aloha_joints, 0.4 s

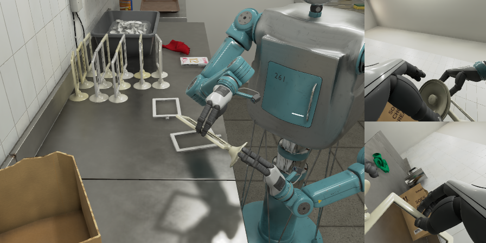R joints 47 12 -49 121 -9 -90 31, 528 -41 226, 54 -9 -84, 81 30 50, 9, tips 15 34 124, 24 58 125, 7 58 124. L joints 17 20 -37 78 9 57 76, 463 62 155, 20 -94 28, -60 -35 -72, 96, tips 15 12 123, 21 -104 125, 4 -106 125. Torso joints 337. Camera 1168 500 767, -61 -60 -52, -70 71 1
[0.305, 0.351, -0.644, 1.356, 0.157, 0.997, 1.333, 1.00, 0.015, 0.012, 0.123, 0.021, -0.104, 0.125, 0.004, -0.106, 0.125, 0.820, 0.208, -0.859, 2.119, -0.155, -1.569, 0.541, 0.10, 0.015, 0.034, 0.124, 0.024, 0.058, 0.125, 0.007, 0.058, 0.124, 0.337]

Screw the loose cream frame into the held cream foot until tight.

[0.190, 0.539, -0.666, 1.784, 0.457, 0.341, 1.687, 1.00, 0.015, 0.012, 0.123, 0.021, -0.105, 0.124, 0.004, -0.106, 0.125, 0.820, 0.208, -0.858, 2.119, -0.154, -1.570, 0.541, 0.00, 0.017, 0.051, 0.118, 0.023, 0.050, 0.122, 0.006, 0.052, 0.122, 0.337]
